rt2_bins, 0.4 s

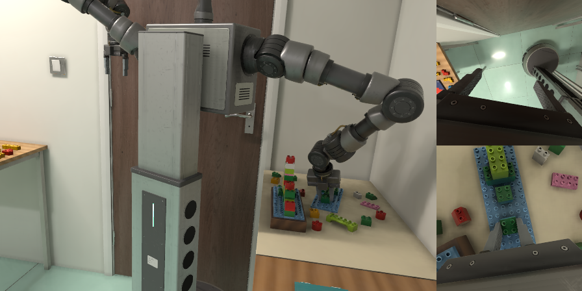R 312 -416 32, 46 -7 -88, 13 -98 14, 30. L 140 545 426, 0 0 -100, 0 -100 0, 110. Base. Camera -896 -687 496, 82 52 -24, 55 -84 6

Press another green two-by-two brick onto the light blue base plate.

0 132 126 127 135 135 129 255 128 128 128 128 128 128 0 128 128 128
